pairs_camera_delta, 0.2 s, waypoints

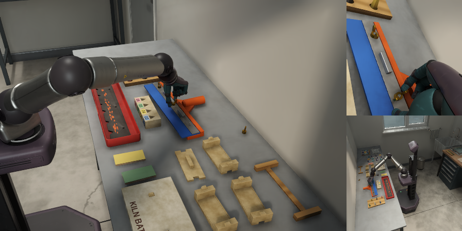R -3 -58 1294, -1 82 57, 44 -50 74, 20, tips 15 23 125, 16 72 126, 6 43 74, -10 40 66, -21 39 59. Base. Camera 1578, 1 -83 -56

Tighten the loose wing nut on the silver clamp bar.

position x=+1 y=-9 z=-1 rotation rx=-0.1 ry=+0.0 rz=-0.1 grip=-7 thumb thumb_x=+0 thumb_y=+6 thumb_z=+0 index index_x=+0 index_y=-2 index_z=-1 middle middle_x=+0 middle_y=+0 middle_z=+0 ring ring_x=+0 ring_y=+1 ring_z=-1 little little_x=+1 little_y=+0 little_z=+0 | base forward=+0 left=+0 turn_left=+0.0
